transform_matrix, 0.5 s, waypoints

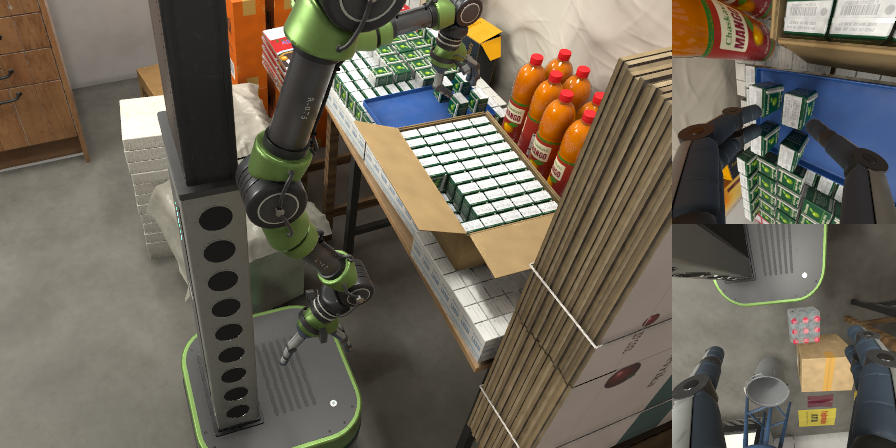R 57 -221 700, 0 0 -100, 100 0 0, 126, tips 0 -75 146, 12 74 147, -12 74 147. L 593 253 1000, 47 3 -88, -88 -6 -47, 48, tips 0 33 146, 12 -32 147, -12 -32 147. Base. Camera -231 -987 1976, 26 64 -72, 94 -33 5
right matrix: 0.002 1.000 0.000 0.057 1.000 -0.002 0.003 -0.221 0.003 0.000 -1.000 0.700; gripper: 0.126; thumb: 0.000 -0.075 0.146; index: 0.012 0.074 0.147; middle: -0.012 0.074 0.147
left matrix: 0.060 -0.880 0.471 0.593 -0.998 -0.055 0.025 0.253 0.004 -0.472 -0.882 1.000; gripper: 0.048; thumb: 0.000 0.033 0.146; index: 0.012 -0.032 0.147; middle: -0.012 -0.032 0.147
base: 0.000 0.000 0.000

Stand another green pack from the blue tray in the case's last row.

left matrix: 0.061 -0.923 0.379 0.596 -0.998 -0.057 0.022 0.252 0.001 -0.379 -0.925 0.952; gripper: 0.047
